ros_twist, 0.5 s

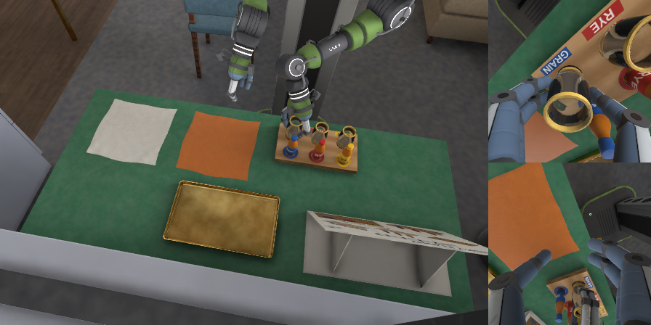R 311 -233 151, 0 1 -100, -94 33 1, 50, tips 0 -34 145, 12 33 146, -12 33 147. L 368 -32 71, -1 -1 -100, 71 70 -1, 46, tips 0 32 145, 12 -32 146, -12 -30 147. Base. Camera 1058 -110 979, -50 -7 -86, -17 99 2

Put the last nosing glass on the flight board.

right_twist: {linear: {x: 0.000, y: 0.000, z: 0.000}, angular: {x: 0.00, y: 0.00, z: 0.00}}
right_gripper: {position: 0.049}
right_thumb: {thumb_x: 0.000, thumb_y: 0.000, thumb_z: 0.000}
right_index: {index_x: 0.000, index_y: 0.000, index_z: 0.000}
right_middle: {middle_x: 0.000, middle_y: 0.000, middle_z: 0.000}
left_twist: {linear: {x: 0.000, y: 0.000, z: -0.022}, angular: {x: 0.00, y: 0.00, z: 0.00}}
left_gripper: {position: 0.031}
left_thumb: {thumb_x: 0.000, thumb_y: 0.000, thumb_z: 0.000}
left_index: {index_x: 0.000, index_y: 0.000, index_z: 0.000}
left_middle: {middle_x: 0.000, middle_y: 0.000, middle_z: 0.000}
cmd_vel: {linear: {x: 0.000, y: 0.000}, angular: {z: 0.000}}
